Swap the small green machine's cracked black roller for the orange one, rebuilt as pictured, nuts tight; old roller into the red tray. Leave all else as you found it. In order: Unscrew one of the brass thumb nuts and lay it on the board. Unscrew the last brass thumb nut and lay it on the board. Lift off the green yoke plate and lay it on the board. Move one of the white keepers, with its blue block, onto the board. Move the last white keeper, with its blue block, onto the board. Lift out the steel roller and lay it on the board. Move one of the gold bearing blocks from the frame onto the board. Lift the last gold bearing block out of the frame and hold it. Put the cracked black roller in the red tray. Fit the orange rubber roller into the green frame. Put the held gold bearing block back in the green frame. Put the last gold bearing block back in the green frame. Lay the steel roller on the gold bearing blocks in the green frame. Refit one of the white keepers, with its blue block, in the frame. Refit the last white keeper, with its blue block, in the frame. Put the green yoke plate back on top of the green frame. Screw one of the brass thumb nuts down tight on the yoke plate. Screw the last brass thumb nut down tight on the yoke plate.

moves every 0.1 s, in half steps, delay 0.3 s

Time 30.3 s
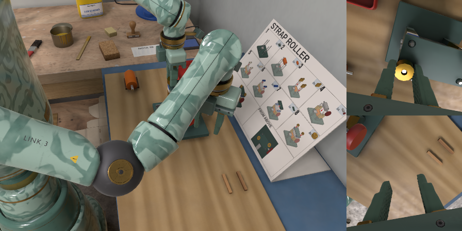C544 R526628366500600500591500459040e481600316 L504638422500600499540499408025e451577471

L497498500500430500513
L500498500500474500500
hold
L500498500500508500500
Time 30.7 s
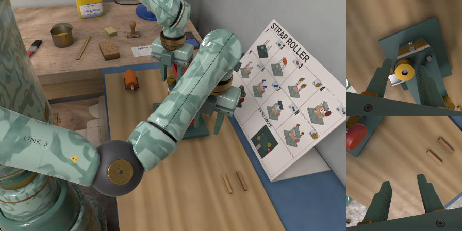C544 R526628366500600500591500459040e481600316 L504638422500600500595500468039e452571471

L499498498500552500500
L497500500500596500500
L498500501500616500500
L500498500500620500500
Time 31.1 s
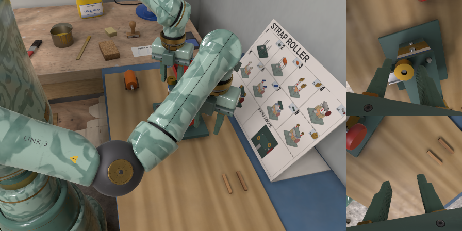C544 R526628366500600500591500459040e481600316 L504638422500600500594500467038e452570471

L500500500500622500500
L499500498500622500500
L498500501500620500500
L498500501502620499500
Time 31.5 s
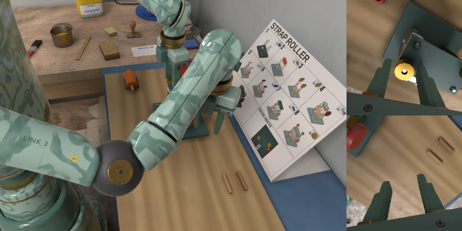C544 R526628366500600500591500459040e481600316 L504638422500600499537500407038e451575471

L500500500502620499500
L499498498500620500500
L499498498500622500500e495530494
L499498498500622500500
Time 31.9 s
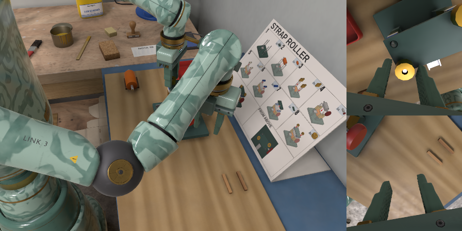C544 R526628366500600500591500459040e481600316 L504638422500600499451499413038e450580471

L499500498500620500500
L500500500500620500500
L498500501502620499500
L498500501502620499500
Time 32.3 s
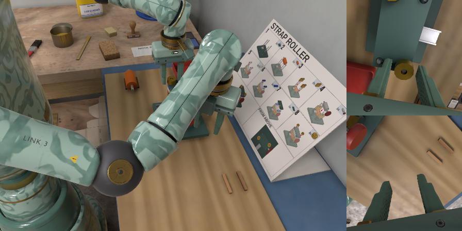C544 R526628366500600500591500459040e481600316 L504638422499600499401499485038e450586470

L499500498500620500500
L500500500500622500500
L500498500500622500500e495528489
L500498500500620500500
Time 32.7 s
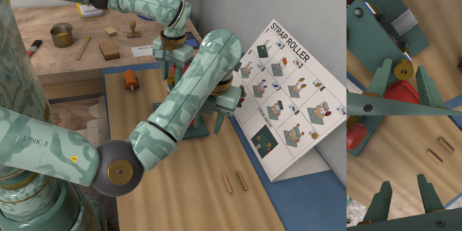C544 R526628366500600500591500459040e481600316 L504638422499600500426499567038e449590468

L497500500500620500500
L499498498499612498478
L499500498500570500500
L500500500502526499500
